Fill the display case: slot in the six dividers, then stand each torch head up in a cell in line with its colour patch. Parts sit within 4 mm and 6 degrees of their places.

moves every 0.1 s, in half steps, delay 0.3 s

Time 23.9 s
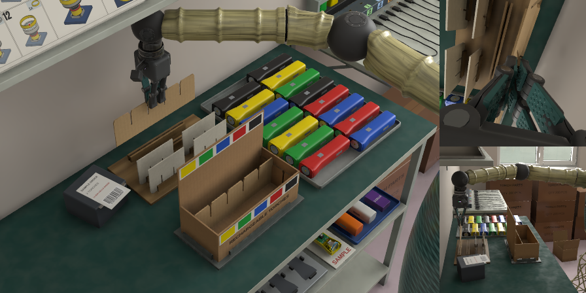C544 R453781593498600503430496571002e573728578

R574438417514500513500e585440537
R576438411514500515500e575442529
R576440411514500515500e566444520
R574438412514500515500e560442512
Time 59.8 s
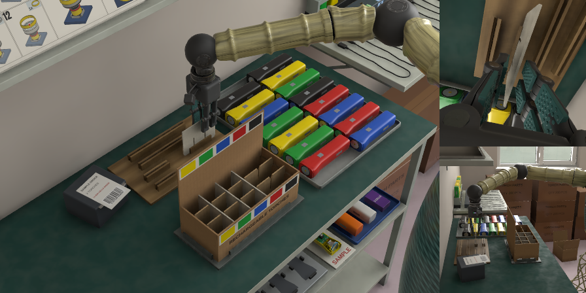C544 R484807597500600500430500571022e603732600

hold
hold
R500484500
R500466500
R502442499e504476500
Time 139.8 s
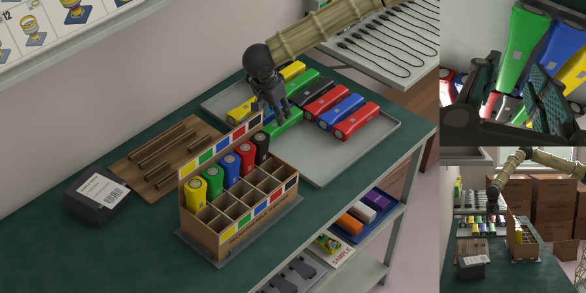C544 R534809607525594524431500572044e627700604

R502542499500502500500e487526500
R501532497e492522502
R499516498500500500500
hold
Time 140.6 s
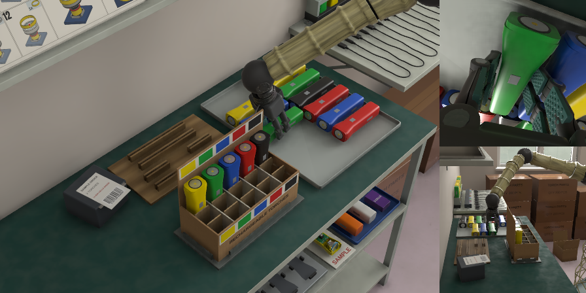C544 R534821608525594524431500572044e623707604

hold
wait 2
R499484498500500500504
R499464498
R501436493501502502500
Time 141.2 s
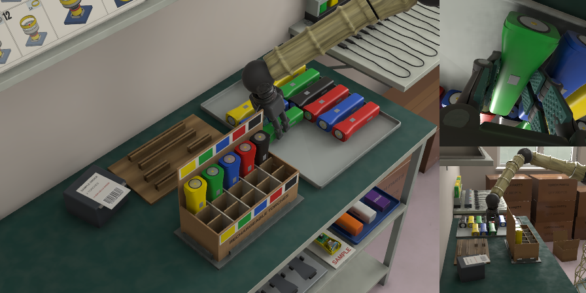C544 R534821608525594524431500572039e623707604

R504418482502504508500e536456509
R513418455499512521500
R523428432500520534500
R527432416500526540500
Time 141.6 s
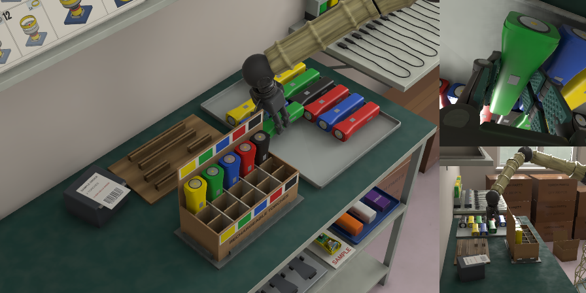C544 R534815607525594524431500573039e625703604

R526436410500526540500e574446518
R526440410500526543500e570454513
R526442410500526543500e564452507
R528440411500526543500e555452498
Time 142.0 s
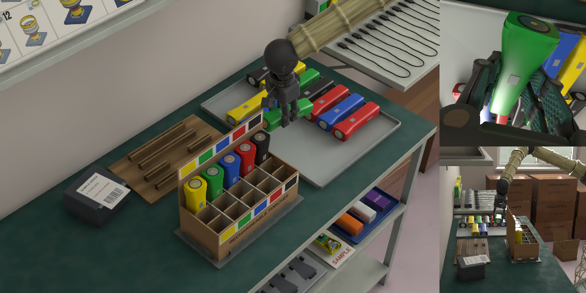C544 R539799595506597522443485581039e639690608

R526438410500526543500e546454492
R522442412500526543500e533458485
R516448413500526543500e517462480
R503456418499526541500e493468472
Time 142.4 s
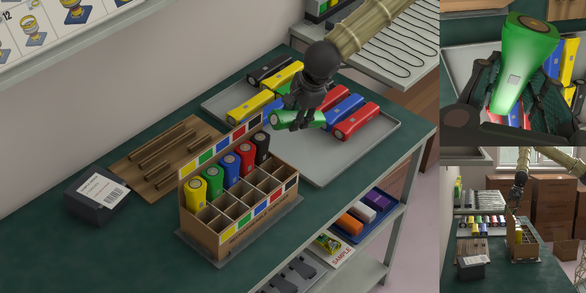C544 R544786576479595524467470590039e653679610

R488464421500528543500e466474466
R471476427501528542500e442482458
R456486428501526542500e420492449
R440494432501526545500e402504440
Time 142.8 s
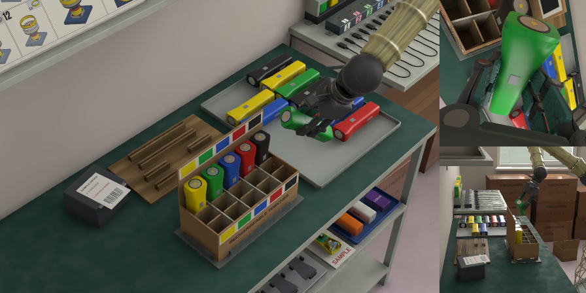C544 R548774557455584531496464593040e657670605

R428502434501526545500e387514432
R418508437501526545500e377526424
R413512439501526545500e376536416
R411514440501526545500e378546408
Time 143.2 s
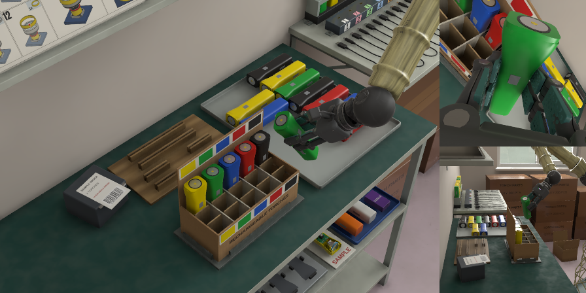C544 R539771542438566542526467591040e641668594

R413514439502526544500e384552402
R415514440502526544500e392558400
R420512445502524539500e406560405
R440508459502518530500
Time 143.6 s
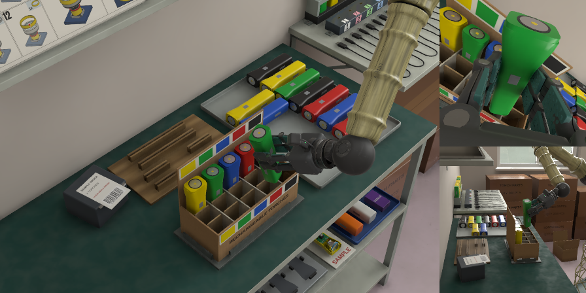C544 R521773528429544555552480583040e615675576

R463506476501512520500
R485502492
R495498498
R500498500501500502500
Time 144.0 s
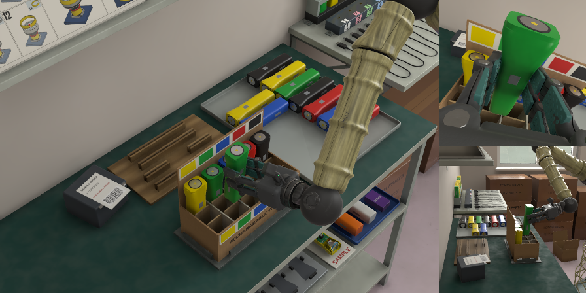C544 R505775516430523567569497573040e596687556

hold
hold
R501500502
hold
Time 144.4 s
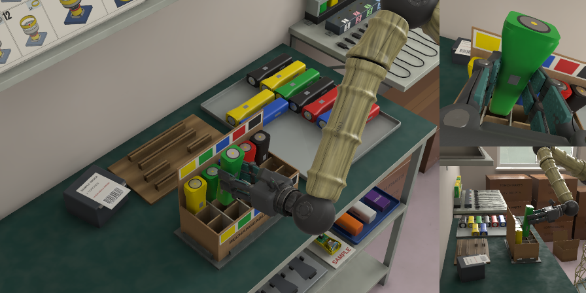C544 R502776515431520569570500571040e593689553

R501500502
R501500502
hold
hold
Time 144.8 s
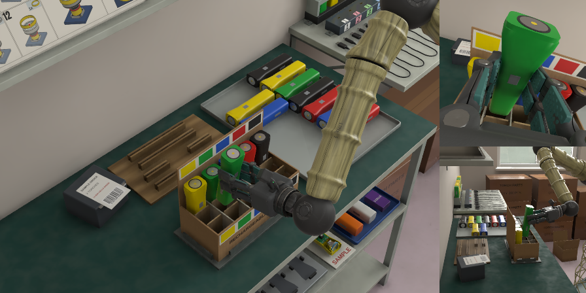C544 R503776515431520569571500571040e593689553

R500498500
hold
R497502504
R493506508
R493512508
R496520505
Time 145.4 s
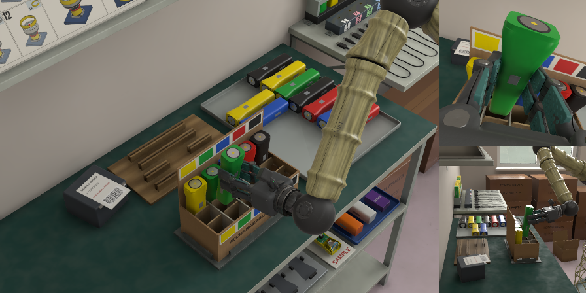C544 R502776515431520569571500571040e593689554

R501520497
R505516493
R503516496499500498500
R496524505492500493500e500518518
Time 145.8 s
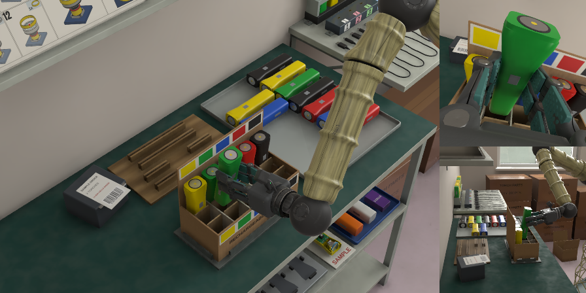C544 R501779517431520569571500571040e593691554

R490536512487500489500e503524528
R489548514486500487500e499528525
R490550507490498489500e494530514
R496550500e488532504
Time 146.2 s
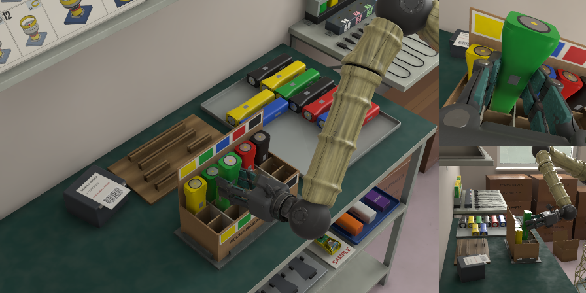C544 R501784517432525568571500571040e592693554

R500540500
R500518500
R502502499
hold
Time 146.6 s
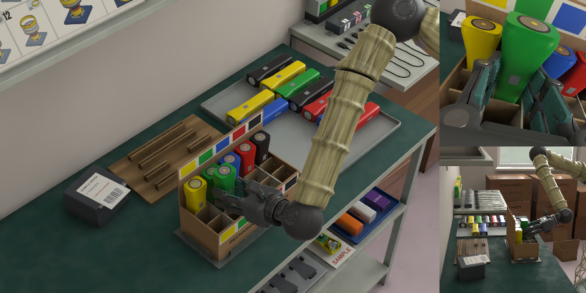C544 R499795518433533567570500571040e590700558

hold
hold
hold
R499498498
hold
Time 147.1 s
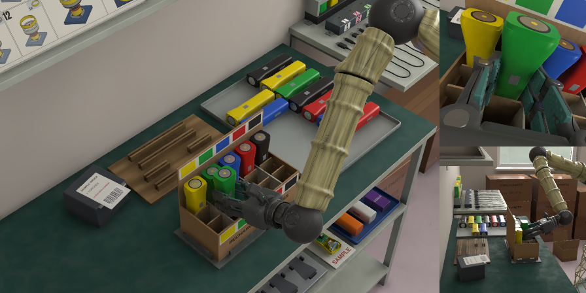C544 R499796518433533566570500571040e590701557

hold
R501500497
hold
R500500500500500500510
R500498500500500500505
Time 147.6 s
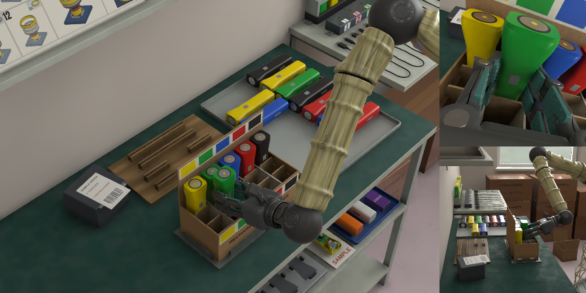C544 R499796518433533566570500571040e590701557

hold
hold
R500500500500500500510
hold
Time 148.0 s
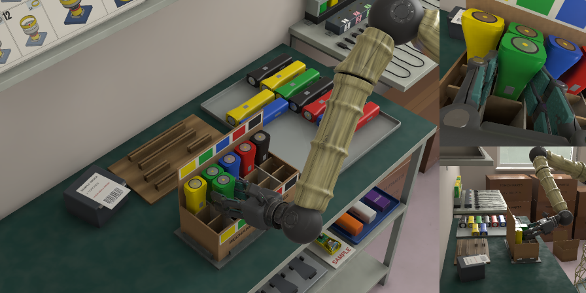C544 R499796518433533566570500571048e590701557

hold
hold
hold
hold
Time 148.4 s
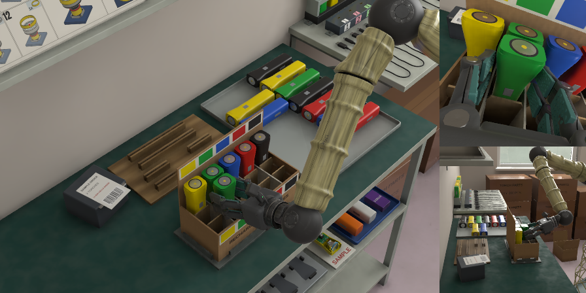C544 R499796518433533566570500571058e590701557

R504486495
R507470492
R510456488
R511448487
R511444487e515468503
R514444488e517470507
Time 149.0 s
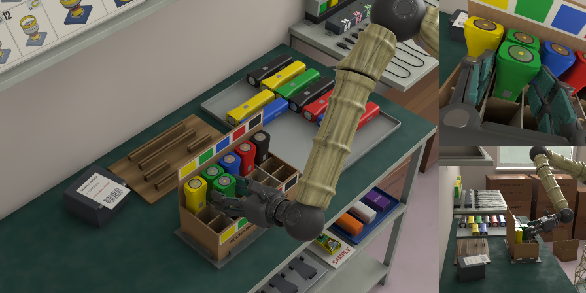C544 R500792517433533566570500571058e590699557

R523446488499500498500
R535446489500496496500
R551458512501490484500
R567476542500484473500e571454576
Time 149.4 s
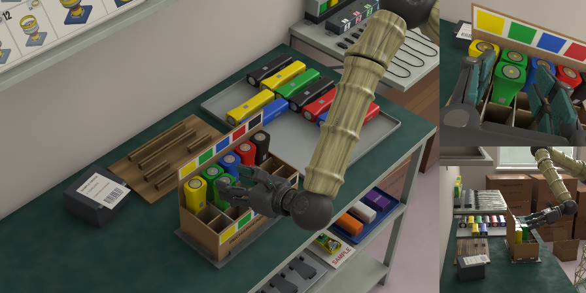C544 R503780514433533566570500571058e594692558

R578486572499478467500e595460606
R583490588499472462500e615462619
R585492591499472458500e628466618
R583492592498472456500e634476611
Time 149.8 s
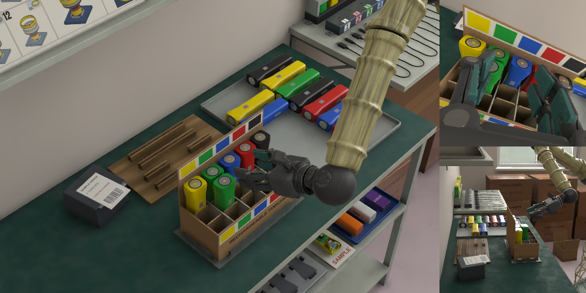C544 R515773519432543560563490577058e604682566

R575496594499472455500e634488602
R566502597500470457486
R548512597498470456500
R528518598498472456500e586516557
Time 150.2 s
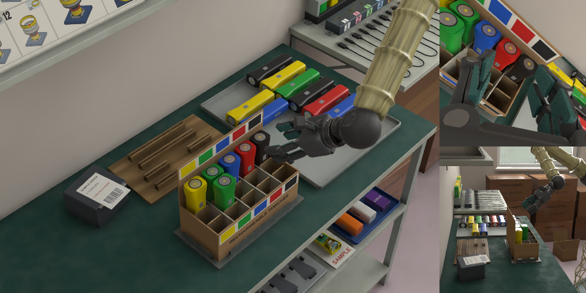C544 R533771539437563546539475588058e630675591

R507530600500472457500e551526541
R488540603500472457500e521530527
R470548603500472457500e492532515
R459552600499472458500e468538508
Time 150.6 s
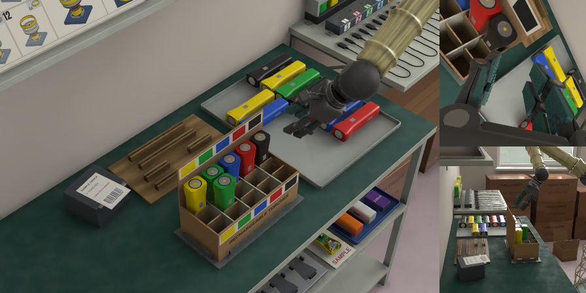C544 R542774561452581533509467594044e653676608

R455554600500472460500e452542502
R455554600501470459500e439546495
R456554602501470459500e431550488
R457554601500470460500e423552481
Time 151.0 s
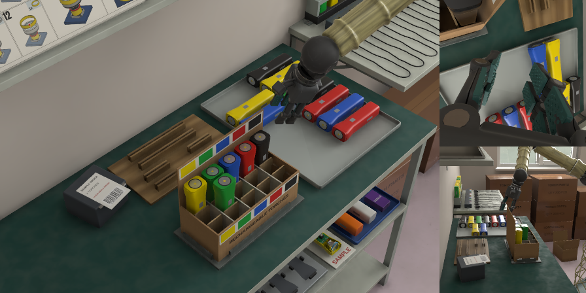C544 R535785583474593524480470593044e653684612

R457554601502472461500e416560476
R456552602502472461500e407568467
R457552596500472462500e402574458
R462546587502474465500e406576454
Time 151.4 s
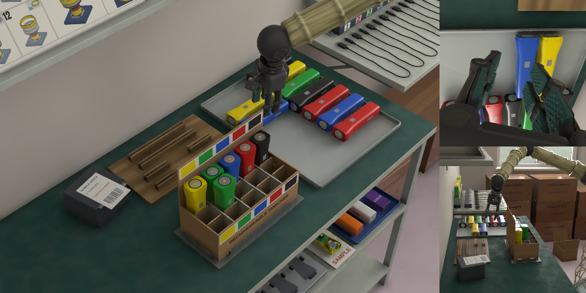C544 R525797605499598520452482586044e639695610

R472534564503480476500
R482520539503488485500
R493506517503494492500
hold
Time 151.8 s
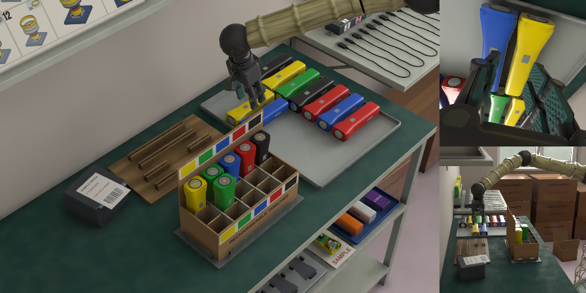C544 R516807625522595522434498575044e619711602

R499498498503498501500
hold
hold
R502512499
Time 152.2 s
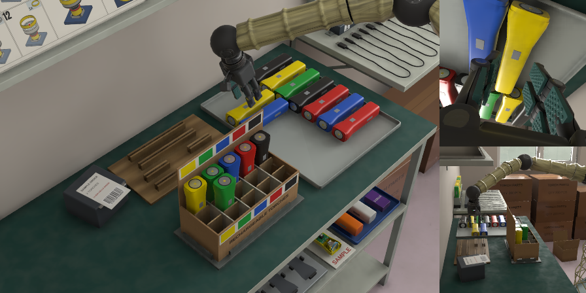C544 R515809628526594523431501572044e612717598

R504526498
R503540496502498499500
R501544497
R499540498
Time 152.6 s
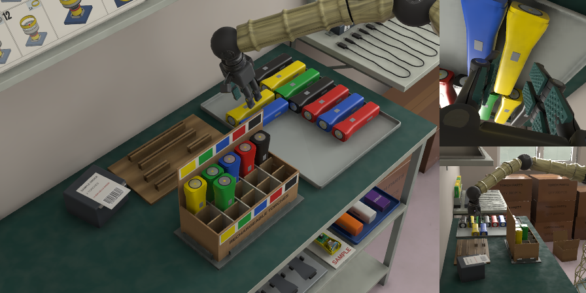C544 R515811628525594524430501572044e612717598

R500530500
R502516499
R501508497500500500488
hold
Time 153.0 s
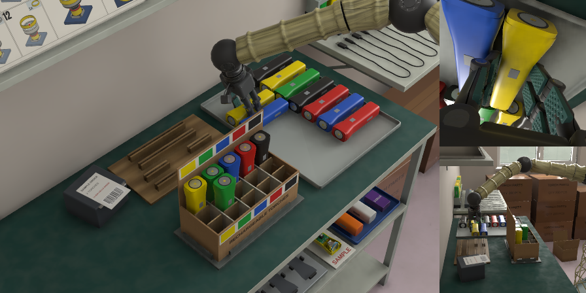C544 R515819628526594525430500571044e611721597

R500508500501500502500
hold
hold
hold
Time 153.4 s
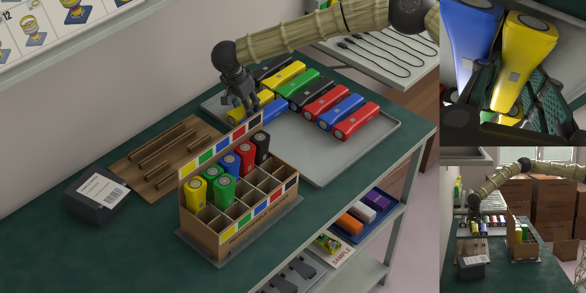C544 R515820628525594524430501571040e610722597

R500490500500500500504e507498505
R502470499e513484507
R505436493500502504500e520460512
R510414477500504509500e536438517
R524418447502510517500e560422530
R539436419502518526500e584418540
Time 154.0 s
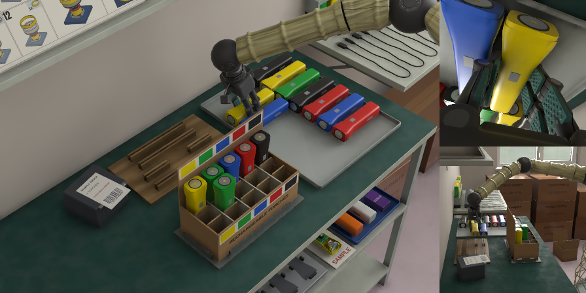C544 R515818628525594524430500571039e611720598

R548446401500522534500e596420543
R551446393500522538500e598426537
R551444390500522538500e592434529
R553446389500522536500e583440520
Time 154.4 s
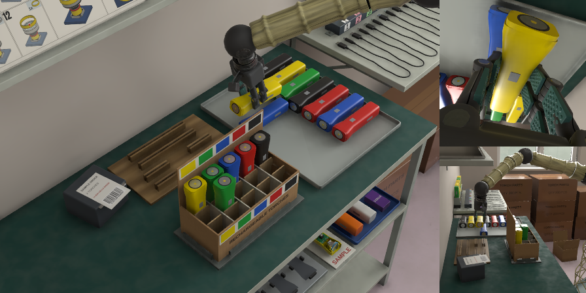C544 R520802618514596524436490576039e624705604

R553446389500524536500e574446513
R551448390500524538500e564450507
R551446390500522538500e556452500
R552446392501522538500e544454493
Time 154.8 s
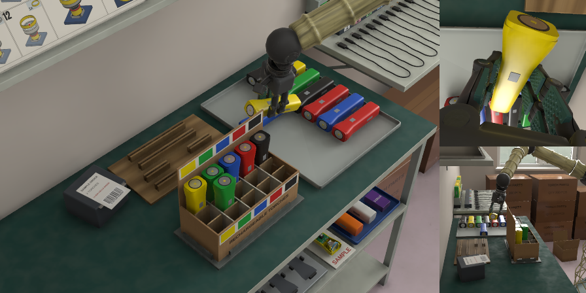C544 R531791595490596525454474585039e643689611

R549448389501524538500e528458485
R542452389501524538500e508460476
R524460384501526542500e473460460
R497466380502526544500e435462444
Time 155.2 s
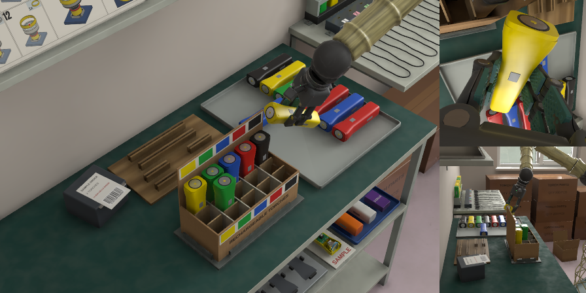C544 R543780572467590529479463591039e656679611

R466482382502526544500e397474422
R441496389502526544500e373488406
R421506399501526542500e361504396
R411510406501524542500e363518391
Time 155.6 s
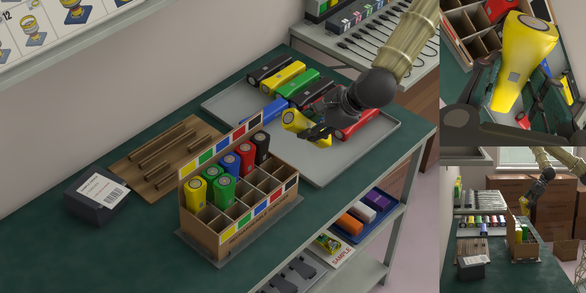C544 R548771548447576538509460591039e651670602

R408512408501522542500e369530385
R408512408502522539500e378538381
R409512410502522539500e387546376
R410512412502522539500e397554375
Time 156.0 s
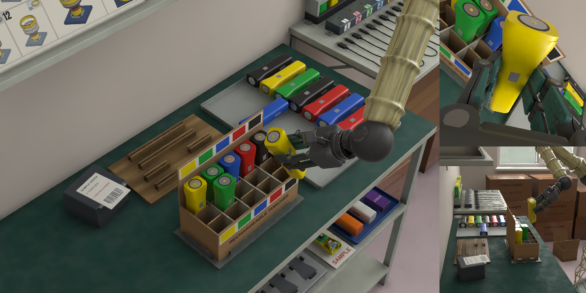C544 R533771525435556551538466586039e623670580

R410512418503520537500e411560379
R410512430502520535500e424562388
R416508473503514528500e450552429
R426504518502508517500e476536474
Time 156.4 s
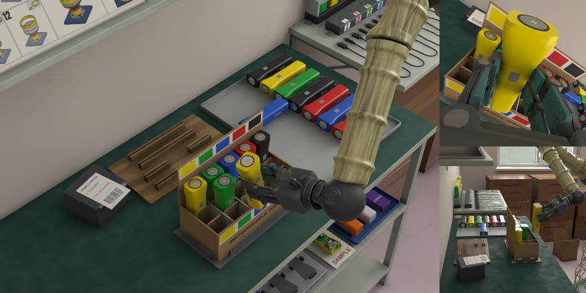C544 R513774505431536562560480578039e598680553

R446500544500504509500e494518505
R467498544e502506517
R483498529
hold
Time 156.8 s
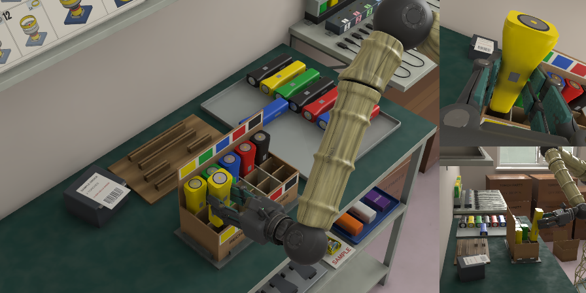C544 R496776497432521571571492570039e587691537

hold
hold
hold
R500502504
